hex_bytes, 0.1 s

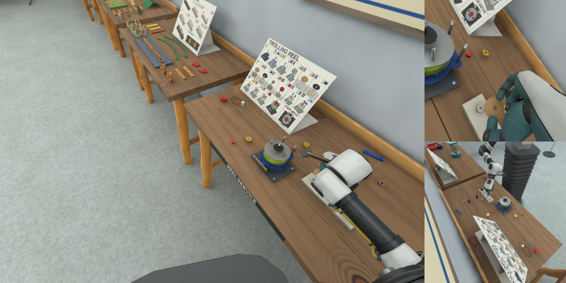R 377 620 382, 0 100 0, 48 0 88, 18, tips 17 24 107, 17 69 107, 6 45 64, -10 42 57, -22 41 52. Base. Camera 1555, 0 76 65, 100 0 0

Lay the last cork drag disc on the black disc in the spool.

8FF8377977F77F77DDFA1800800800800800800800800800800800800800800800800800800
